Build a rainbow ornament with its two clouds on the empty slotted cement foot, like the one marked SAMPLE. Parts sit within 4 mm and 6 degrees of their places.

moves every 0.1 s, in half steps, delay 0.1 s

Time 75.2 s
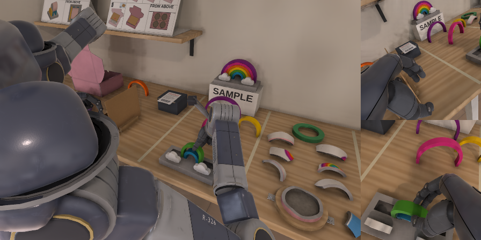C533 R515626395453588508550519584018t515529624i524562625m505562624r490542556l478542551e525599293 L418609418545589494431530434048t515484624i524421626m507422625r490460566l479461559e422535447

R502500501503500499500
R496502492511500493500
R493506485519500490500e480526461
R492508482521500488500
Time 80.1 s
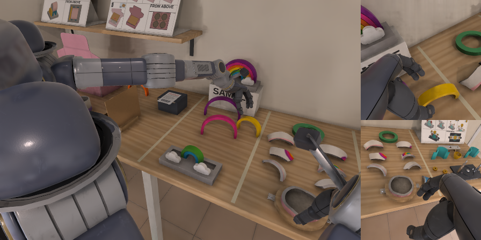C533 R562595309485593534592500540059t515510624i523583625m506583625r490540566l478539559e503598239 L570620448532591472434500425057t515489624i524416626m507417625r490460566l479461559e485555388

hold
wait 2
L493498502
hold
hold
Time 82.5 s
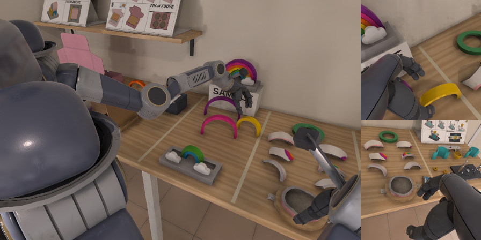C533 R562595309485593534592500540059t515510624i523583625m506583625r490540566l478539559e503598239 L570620449531591473434500424057t515489624i524416626m507417625r490460566l479461559e478580392

Le484518526
Le484514528
Le483512530
Le483510530
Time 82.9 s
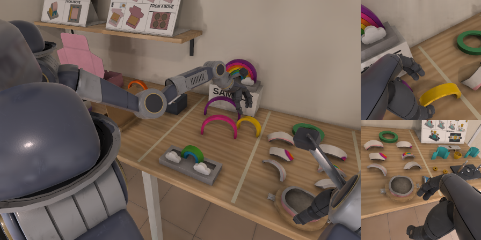C533 R562595309485593534592500540059t515510624i523583625m506583625r490540566l478539559e503598239 L570619449531591473434500425057t515489624i524416626m507417625r490460566l479461559e473586398

Le483506530
Le486504527
hold
hold
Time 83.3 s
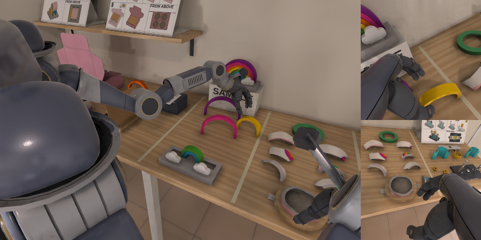C533 R562595309485593534592500540059t515510624i523583625m506583625r490540566l478539559e503598239 L570620449531591473434500424057t515489624i524416626m507417625r490460566l479461559e470587403

hold
L503510497t500494500i500504500m500504500
L508524495t500487500i500512500m500512500
L510532491t500487500m500512500
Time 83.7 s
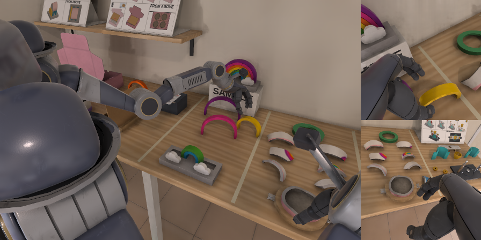C533 R562595309485593534592500540059t515510624i523583625m506583625r490540566l478539559e503598239 L571621448532591472434500425053t515487624i524419626m507419625r490460566l479461559e470587403

L510532491t500489500i500512500m500513500
L507528492t500491500i500513500m500513500
L503518492t500491500i500512500m500511500
L499508496t500503500i500507499m500506499
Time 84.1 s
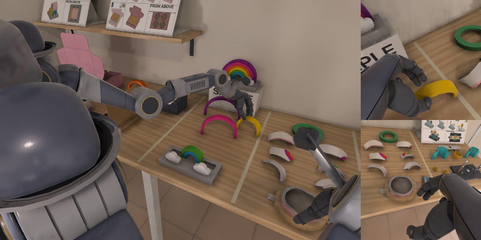C533 R562595309485593534592500540059t515510624i523583625m506583625r490540566l478539559e503598239 L573628446531591472434500425022t515473624i524435626m507436626r490460566l479461559e471586402

Lt501494498m499503498
Lt503479493i498508497m499508496r500500497l500500498
Lt504465487i498513495m499512494
Lt504465485i497516493m499516492r500500497l501500497
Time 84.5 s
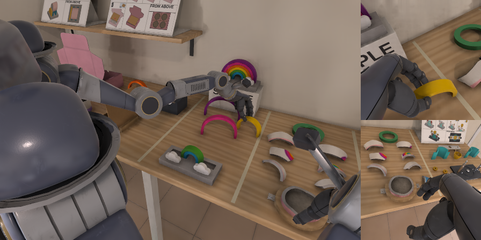C533 R562595309485593534592500540059t515510624i523583625m506583625r490540566l478539559e503598239 L574629446532591473434500425019t515472624i523438625m506438625r490460565l479461558e471586402

Lt504465485i497518493m499517492r500500497
Ll501499497
Lr500500497
Lr500500497l500500498
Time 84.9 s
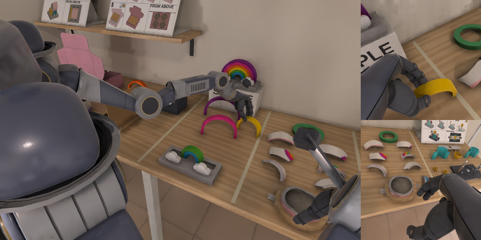C533 R562595309485593534592500540059t515510624i523583625m506583625r490540566l478539559e503598239 L574629446532591473434500425018t515471624i523438625m506438625r491460561l479460555e471586402

L497498501t504467486i498517493l500500498
L497492501t504469487i499517494m499516493r499499497l500500498
L496482501i499516494l500499498
L498468499t503470488
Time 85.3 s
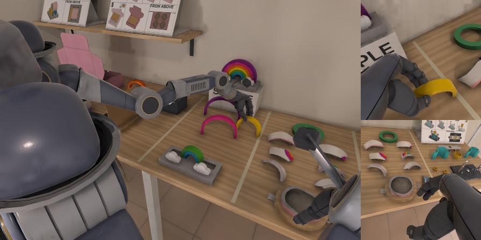C533 R562595309485593534592500540059t515510624i523583625m506583625r490540566l478539559e503598239 L573628446531591472434500425018t515471624i524438625m506438625r490460558l479460553e471586402

L498462499t503471489i497515495m499515493r500499499l500499499
L496464499t503472489i497514495
L496470501r500499499l500499499
L496482501t503473490m499514494r500499499
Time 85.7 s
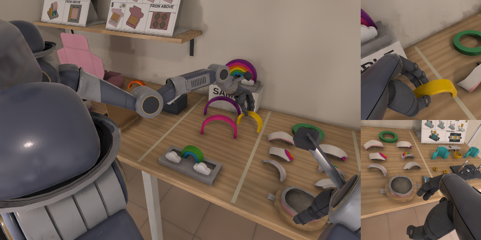C533 R562595309485593534592500540059t515510624i523583625m506583625r490540566l478539559e503598239 L574621446532591473434500425018t514471624i524438625m506438625r490459557l478459551e471585402

hold
Lr500498499
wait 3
L498498499
hold
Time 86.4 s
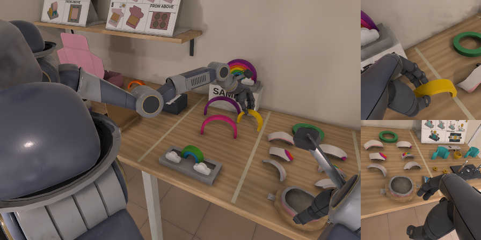C533 R562595309485593534592500540059t515510624i523583625m506583625r490540566l478539559e503598239 L573620446532591473434500425018t514471624i524438625m506438625r490457555l478458551e472585402

hold
hold
L494476498
L489452494
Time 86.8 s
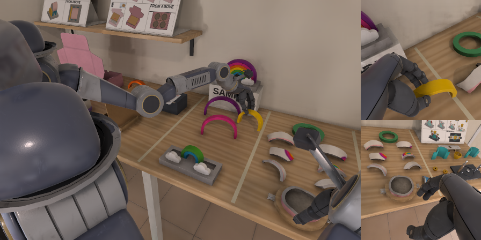C533 R562595309485593534592500540059t515510624i523583625m506583625r490540566l478539559e503598239 L574618446532591472434500425018t514471624i524438625m506438625r490457555l478458551e472585402

L479436482500498500500
L464430470500494500500
L446432455500492500500
L432444441499492502500
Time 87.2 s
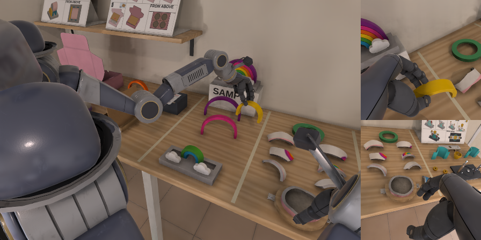C533 R562595309485593534592500540059t515510624i523583625m506583625r490540566l478539559e503598239 L568605441533591474437501422018t514471624i524438625m506438625r490457555l478458551e471588399

L421464435499492502500
L417480436497490501500
L412494438496490501500
L409506440496490501500
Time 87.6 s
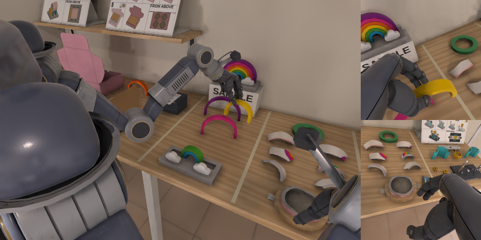C533 R562595309484593534592500540059t515510624i523583625m506583625r490540566l478539559e503598239 L549598425535590476444500417018t514471624i524438625m506438625r490457555l478458551e462604389

L408516441494490500500
L409522446493492502500
L409522446490494505500
L409520446489496507500
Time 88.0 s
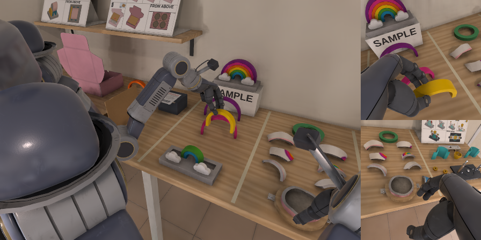C533 R562595309485593534592500540059t515510624i523583625m506583625r490540566l478539559e503598239 L531602414537590475449497414018t514471624i524438625m506438625r490457555l478458551e453613383

L411520447488500509500
L415522446486502510500
L433534457486502510500
L453544470490502509500
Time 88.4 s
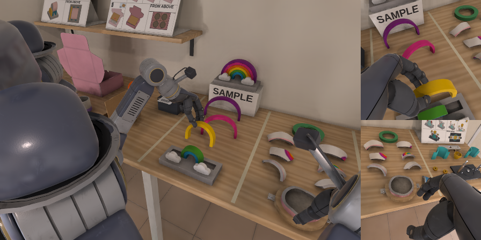C533 R562595309485593534592500540059t515510624i523583625m506583625r490540566l478539559e503598239 L513607402532589467451486414018t514471624i524438625m506438625r490457555l478458551e441620378

L473544486
L491538497497500501500
L497520501
hold
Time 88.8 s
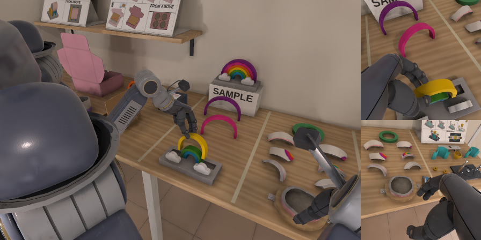C533 R562595309485593534592500540059t515510624i523583625m506583625r490540566l478539559e503598239 L508616399529589464451482415018t514471624i524438625m506438625r490457555l478458551e431623376

hold
L496508501
L496518501
L497522501
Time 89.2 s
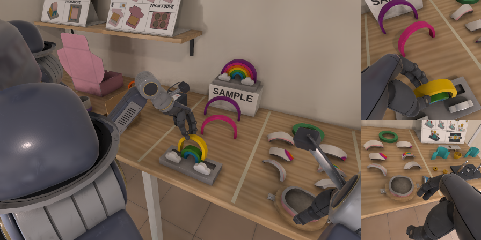C533 R562595309485593534592500540059t515510624i523583625m506583625r490540566l478539559e503598239 L508618399529589464451482415018t514471624i524438625m506438625r490457555l478458551e429624376

L497520501
L497516501
L498512499
L498508499
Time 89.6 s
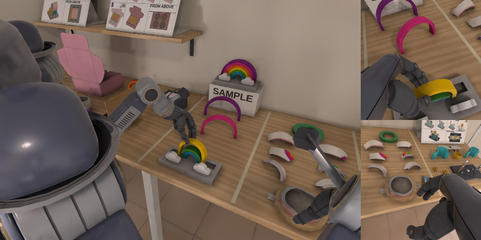C533 R562595309485593534592500540059t515510624i523583625m506583625r490540566l478539559e503598239 L508622399529589464451482415018t514471624i524438625m506438625r490457555l478458551e425625375

L497506501
L499502504
L500500506
L500498506501500498500
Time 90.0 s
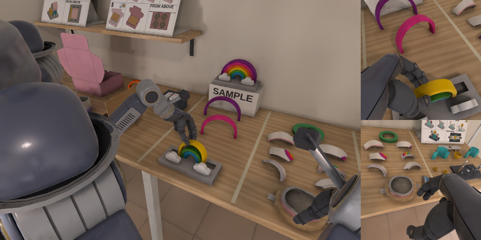C533 R562595309485593534592500540059t515510624i523583625m506583625r490540566l478539559e503598239 L508623400529589464451482415018t514471624i524438625m506438625r490457555l478458551e424625375

L501500504503500497500
L495504496511500493500
L488506487519500490500
L487506483519500488500
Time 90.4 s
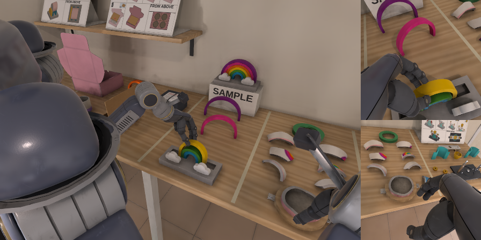C533 R562595309485593534592500540059t515510624i523583625m506583625r490540566l478539559e503598239 L508624399532590469450488414018t515471624i524438625m506438625r490457555l478458551e422625375

L488506485517500487500
L493506491511500493500
L495504496
hold
